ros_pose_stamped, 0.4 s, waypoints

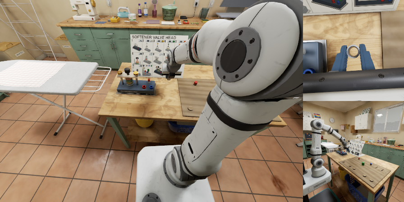R 550 2 106, 50 -5 -87, -7 -100 1, 23. Base. Camera 0 146 527, 63 -3 -77, -5 -100 0
pose: {position: {x: 0.5496, y: 0.0018, z: 0.1059}, orientation: {x: 0.965, y: -0.033, z: 0.259, w: 0.015}}
gripper: {position: 0.0226}
base: {forward: 0.0000, left: 0.0000, turn_left: 0.000}

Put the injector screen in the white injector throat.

pose: {position: {x: 0.5439, y: 0.1328, z: 0.1203}, orientation: {x: 0.961, y: 0.090, z: 0.261, w: -0.021}}
gripper: {position: 0.0005}
